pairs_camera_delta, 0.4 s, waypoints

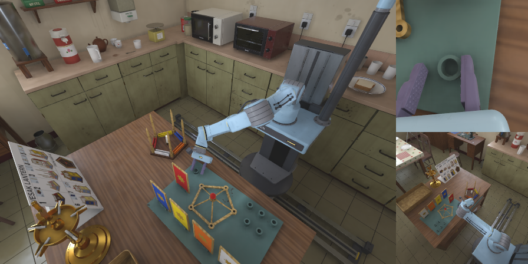R -24 191 986, -32 95 -5, -90 -28 34, 46. Base. Camera 843, -3 -73 -69

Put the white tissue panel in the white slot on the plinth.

position x=+1 y=+0 z=+0 rotation rx=+0.0 ry=+0.0 rz=-0.1 grip=-42 | base forward=+0 left=+0 turn_left=+0.0
